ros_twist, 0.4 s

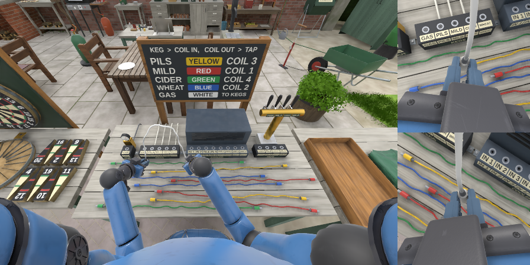R 460 49 199, 50 28 -82, 65 -75 14, 15. L 461 283 201, 67 -18 -72, -37 -92 -11, 15. Base. Head 0 50. Camera 107 0 877, 64 0 -77, 0 -100 0

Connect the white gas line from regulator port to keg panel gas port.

right_twist: {linear: {x: 0.047, y: 0.234, z: 0.036}, angular: {x: 0.42, y: -0.26, z: -0.24}}
right_gripper: {position: 0.000}
left_twist: {linear: {x: 0.046, y: 0.129, z: 0.035}, angular: {x: -0.22, y: -0.18, z: 0.16}}
left_gripper: {position: 0.000}
cmd_vel: {linear: {x: 0.000, y: 0.000}, angular: {z: 0.000}}
head: {pan: 0.00, tilt: 0.00}
